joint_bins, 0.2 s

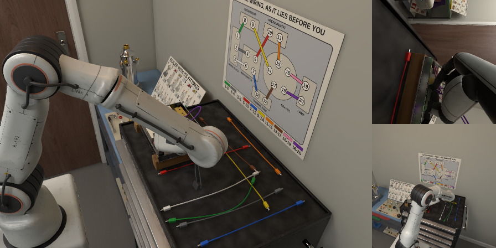R joints 20 18 111 21 105 127, 546 67 74, 52 60 -60, -76 65 0, 0, tips 22 54 153, 27 80 157, 10 63 89, -14 61 79, -32 59 72. Torso joints 527. Base. Camera 238 -651 740, 34 72 -60, 91 -42 0

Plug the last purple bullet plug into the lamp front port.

128 128 128 128 128 128 0 127 114 134 125 142 134 128 127 135 128 125 135 129 126 133 128 128 128 128
